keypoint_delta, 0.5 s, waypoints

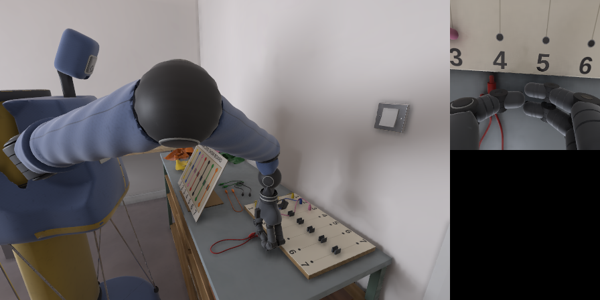R 144 553 640, 0 100 0, 38 0 -92, 0, tips 0 -12 157, 15 8 159, -15 8 159. Base. Camera 566, 0 29 96, 100 1 0

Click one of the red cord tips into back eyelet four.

R482446536492500520509500480t500489501i500513501m500513501 B500500500
